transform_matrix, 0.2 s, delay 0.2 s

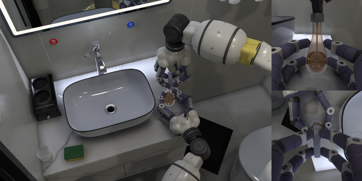R 910 -108 902, 0 0 -100, 26 97 0, 11, tips 29 -18 233, 29 19 234, -29 18 234, -29 -16 234. L 906 -108 754, 100 2 -8, 2 -100 0, 33, tips 29 30 233, 29 -29 233, -29 -41 233, -29 42 233. Camera 144 326 2032, 55 -18 -81, -34 -94 -3
right matrix: -0.967 0.255 -0.002 0.910 0.255 0.967 -0.003 -0.108 0.001 -0.003 -1.000 0.902; gripper: 0.011; thumb: 0.029 -0.018 0.233; index: 0.029 0.019 0.234; middle: -0.029 0.018 0.234; ring: -0.029 -0.016 0.234
left matrix: 0.083 0.017 0.996 0.906 0.003 -1.000 0.016 -0.108 0.997 0.001 -0.083 0.754; gripper: 0.033; thumb: 0.029 0.030 0.233; index: 0.029 -0.029 0.233; middle: -0.029 -0.041 0.233; ring: -0.029 0.042 0.233

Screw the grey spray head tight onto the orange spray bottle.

right matrix: -0.803 0.596 -0.002 0.911 0.596 0.803 0.000 -0.108 0.002 -0.002 -1.000 0.901; gripper: 0.013; thumb: 0.029 -0.021 0.233; index: 0.029 0.021 0.234; middle: -0.029 0.020 0.234; ring: -0.029 -0.018 0.234
left matrix: 0.085 0.016 0.996 0.905 -0.002 -1.000 0.017 -0.108 0.996 -0.003 -0.085 0.751; gripper: 0.019; thumb: 0.029 0.009 0.225; index: 0.029 0.000 0.221; middle: -0.029 -0.013 0.225; ring: -0.029 0.015 0.224
